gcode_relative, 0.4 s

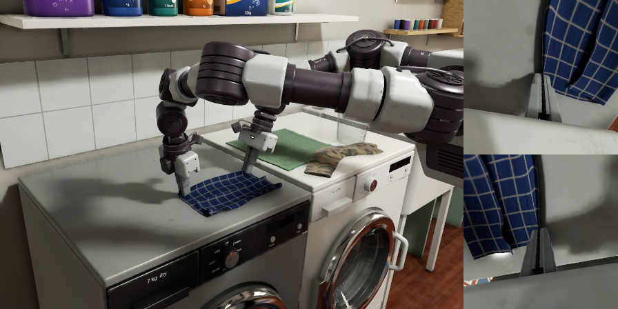R 588 156 854, 3 34 -94, 100 2 4, 2. L 585 370 853, 6 -20 -98, -100 -2 -5, 2. Camera -208 910 1345, 70 -61 -36, -65 -76 3

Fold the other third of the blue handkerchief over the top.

T1 G91 G1 X-28.0 Y-2.1 Z34.7 A0.4 B-12.2 C-0.1 S4.9
T2 G91 G1 X-26.3 Y-0.1 Z34.3 A0.7 B-14.5 C-0.1 S4.3
